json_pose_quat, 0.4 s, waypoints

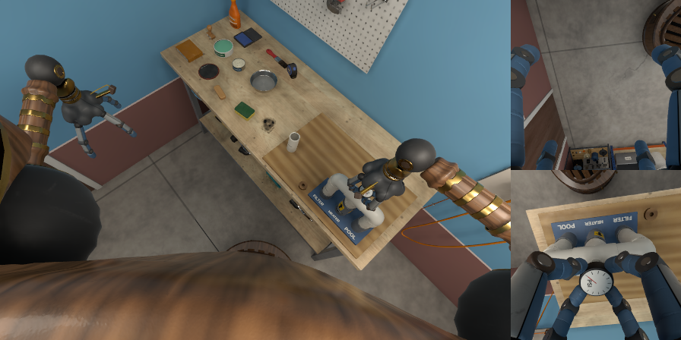R 424 -309 284, 0 0 -100, 100 -2 0, 43, tips 0 -30 178, 31 0 178, 0 33 178, -32 0 178. L 467 666 307, 0 0 -100, 0 -100 0, 195, tips 0 110 179, 110 0 179, 0 -110 179, -110 0 179. Base. Camera 92 13 1092, 38 8 -92, 20 -98 0
{"right": {"position": [0.424, -0.309, 0.284], "rotation": [0.001, -0.714, -0.700, -0.001], "gripper": 0.043, "thumb": [0.000, -0.030, 0.178], "index": [0.031, 0.000, 0.178], "middle": [0.000, 0.033, 0.178], "ring": [-0.032, 0.000, 0.178]}, "left": {"position": [0.467, 0.666, 0.307], "rotation": [0.001, 1.000, 0.000, -0.001], "gripper": 0.195, "thumb": [0.000, 0.110, 0.179], "index": [0.110, 0.000, 0.179], "middle": [0.000, -0.110, 0.179], "ring": [-0.110, 0.000, 0.179]}, "base": [0.000, 0.000, 0.000]}

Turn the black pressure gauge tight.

{"right": {"position": [0.424, -0.308, 0.283], "rotation": [0.000, -0.930, -0.368, 0.001], "gripper": 0.028, "thumb": [0.000, -0.021, 0.174], "index": [0.016, 0.000, 0.172], "middle": [-0.001, 0.019, 0.172], "ring": [-0.019, -0.001, 0.172]}, "base": [0.000, 0.000, 0.001]}
